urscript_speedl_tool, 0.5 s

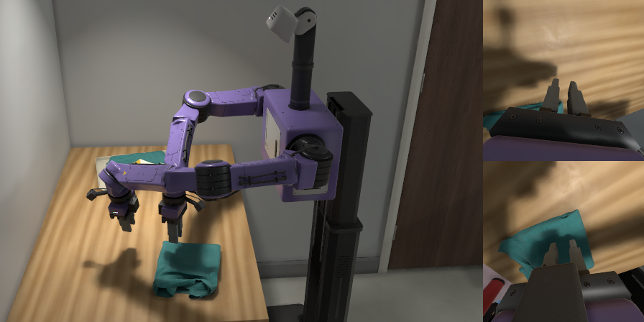R -176 986 1410, 0 100 0, 23 0 97, 25. L -326 975 1451, 7 96 26, 22 -27 94, 20. Base. Camera 1069, 1 46 89, 100 -3 0

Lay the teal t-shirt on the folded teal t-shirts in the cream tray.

speedl(in_tool([0.000, -0.002, 0.000, 0.00, 0.00, 0.00]), a=5) # right
rq_move(187) # right
speedl(in_tool([-0.001, -0.002, -0.002, 0.00, 0.00, 0.00]), a=5) # left
rq_move(200) # left
set_base([0.000, 0.000, -0.170])
